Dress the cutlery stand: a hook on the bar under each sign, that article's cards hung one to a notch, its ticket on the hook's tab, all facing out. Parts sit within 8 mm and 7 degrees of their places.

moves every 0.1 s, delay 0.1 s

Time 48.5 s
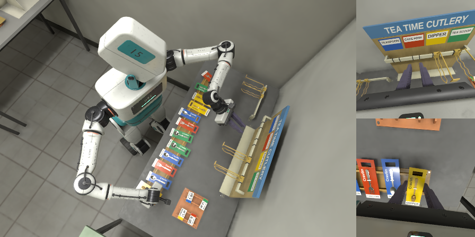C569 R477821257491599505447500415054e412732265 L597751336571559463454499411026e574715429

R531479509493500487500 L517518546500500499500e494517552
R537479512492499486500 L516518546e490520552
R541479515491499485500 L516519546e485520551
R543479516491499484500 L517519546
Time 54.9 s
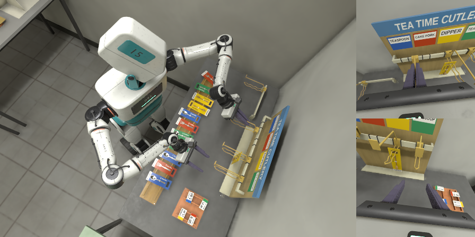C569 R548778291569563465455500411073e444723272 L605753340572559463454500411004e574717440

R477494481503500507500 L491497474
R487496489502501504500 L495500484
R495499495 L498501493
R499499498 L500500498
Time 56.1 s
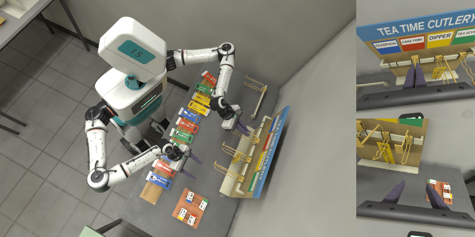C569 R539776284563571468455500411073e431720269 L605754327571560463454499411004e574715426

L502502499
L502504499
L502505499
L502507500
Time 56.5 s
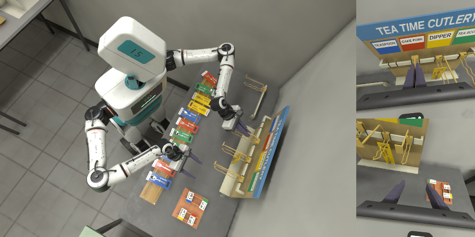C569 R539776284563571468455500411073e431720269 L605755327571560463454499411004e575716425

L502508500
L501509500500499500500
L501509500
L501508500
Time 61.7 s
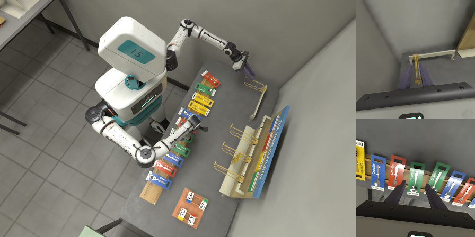C569 R524813344487599505465500406067e475733294 L643792439573557462454500411026e528749499

hold
R500500501
hold
hold
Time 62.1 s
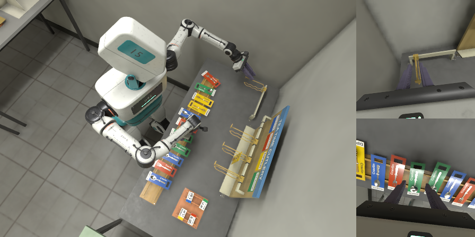C569 R524813345487599505465500406067e475733294 L644793439573557462454500411026e528749499

R501507500 L506507496
R501515500 L513514492
R501520500 L518518489
R500521500 L519518489500501500500
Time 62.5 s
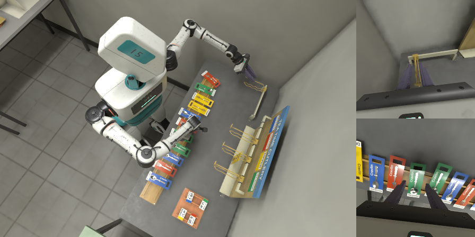C569 R524817345487599505465500406067e475735295 L647797437573557462454500411026e531748498

R500518500 L516516491
R500515501500500500485 L513513494e515498492
R500509500 L508508497
R500504500 L504503498
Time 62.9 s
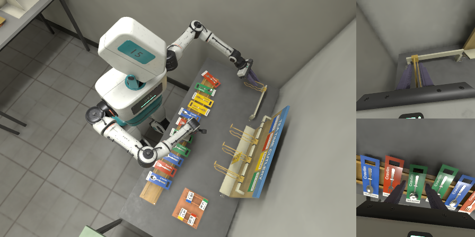C569 R524824345487599505465500406067e476740295 L654803433572557461453500412026e540746494

R500502500 L501501499
R500501500
hold
L500500500501500500474
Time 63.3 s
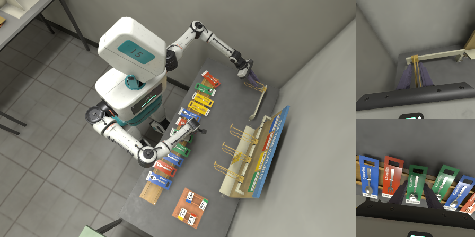C569 R524825345487599505465500406054e476740296 L654804433572557461453500412026e541746493

hold
hold
hold
hold
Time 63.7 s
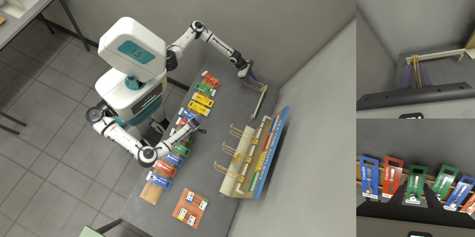C569 R524825345487599505465500406054e476740296 L654804433572557462453501412012e541746493

hold
hold
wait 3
R500500500 L500500500
R501498500 L500498500
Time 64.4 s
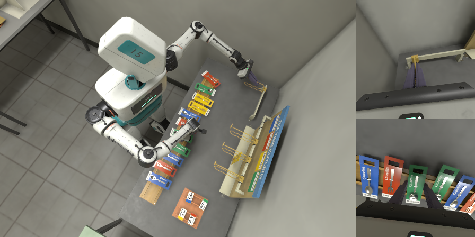C569 R524825345487599505465500406054e476740296 L655804433573557462453501412004e541746493

R502494499 L500494500
R504488497499501497500 L499486499
R507484494497501493500e496483494 L498479498500500500500e497499502
R511482490496501490500 L495472495e494503503
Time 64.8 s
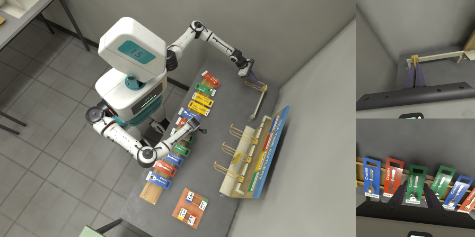C569 R525821344490599504464500407054e476739295 L654800433572558462453501412004e541746493

R514482486495501487500 L491466490e494503503
R516482484494501484500 L486464480e496502502
R517483482494501483500 L482466471500499501500e500501500
R518484481494501484500 L480470464
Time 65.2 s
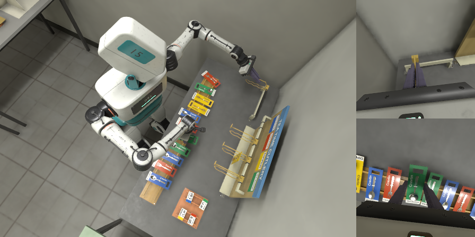C569 R532813338511599495463500407054e472730291 L649785426572558462453501412004e539747494

R519483481493501484500 L479474458
R518483482493501483500 L478477456
R517483481493501483500 L478477455
R517483480493502483500 L478478455
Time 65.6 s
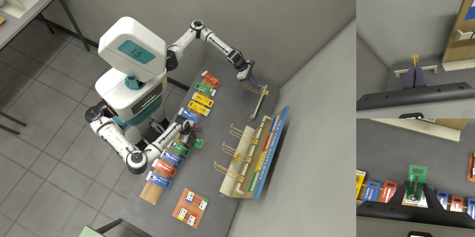C569 R540806329536592485461500408054e467724287 L639774409572559463454501411004e543745492

R516483480493502483500 L479478455
R513484478493501483500e489494492 L478478455
R510485476493501484500e488495491 L478478455
R509485475493501484500 L478477455500500501500
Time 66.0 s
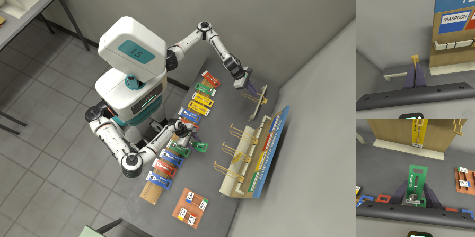C569 R546798320557578474459500409054e462721283 L629764389572559463454500411004e553739484

R508485475492501483500 L479478455
R507485474492501483500 L479480454
R508485475493502483500 L479482454e522473461
R508485475492502483500e491509492 L482487458
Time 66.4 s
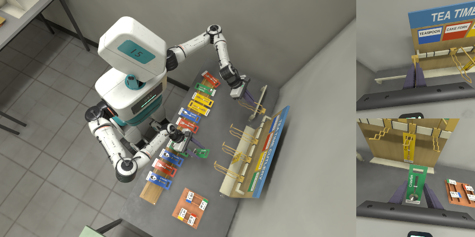C569 R549792309574558465457500410054e456723279 L620755369571560463454500411004e565730470

R508485475492501484500 L486492464
R510487476492501484500 L491498474
R511490476492502484500 L495500483
R512493480493501485500e499518498 L498500492
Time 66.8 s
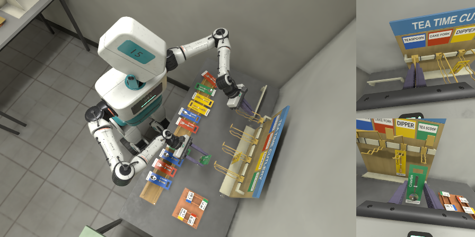C569 R553786298584534458455500411054e453728275 L614752355571560463454500411004e571721455

R511494483494501487500e501516500 L499500498500500500500
R509497489495501491500e503513501
R505498494497500494500e503508501
R502499497
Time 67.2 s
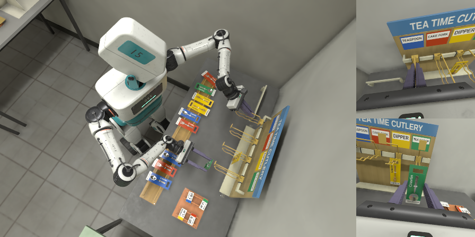C569 R557784291588516454454500411054e453735275 L614752354571560463454500411004e571721453

hold
hold
hold
hold
R507499497500500501500 L507501497
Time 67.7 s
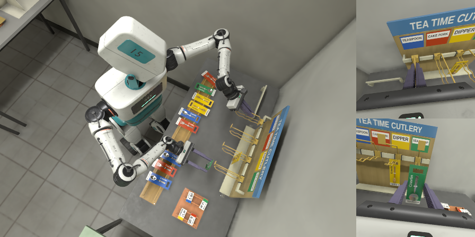C569 R557784291588514455454500411054e453736275 L613752354571560463454500411004e571720453

R515499494 L513503495500499500500
R519502492500500501500 L511504495
R519505491e509502506 L506502496499500500500
R518506491e509501505 L503501498
